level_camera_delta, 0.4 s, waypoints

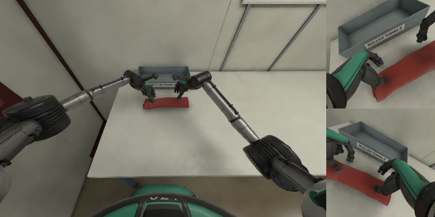R 85 470 498, -26 97 0, -5 -1 100, 42, tips 15 18 124, 24 75 126, 7 76 126, -10 40 66, -21 39 60. L -66 514 508, 28 94 -20, -4 -20 -98, 41, tips 15 -19 124, 24 -75 126, 6 -75 125, -10 -41 66, -21 -40 59. Base. Head 0 46. Camera 1340, 0 77 64, 100 0 0

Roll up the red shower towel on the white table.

R500499483515499499500t500500501i500501500m500500500r500500500l500500500 L499503500500500500497t497497499i500500500m500500500r500500500l500500500 B500500500
